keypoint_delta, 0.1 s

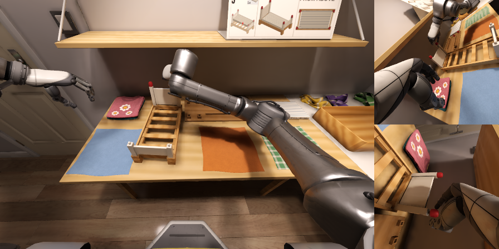R -48 299 595, 31 68 67, -90 -2 44, 17, tips 15 27 134, 16 74 136, 7 47 78, -11 44 71. L -412 284 409, 5 97 22, -78 18 -59, 49, tips 13 -18 134, 25 -84 135, 6 -83 135, -11 -84 131. Base. Head 0 45. Camera 1276, 0 71 70, 100 0 0

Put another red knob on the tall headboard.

R501487503501507491493507495t500500500i499500500m500500502r500500500 L500500500503499502496501497t500500500i500500500m500500500r500500500 B500500500
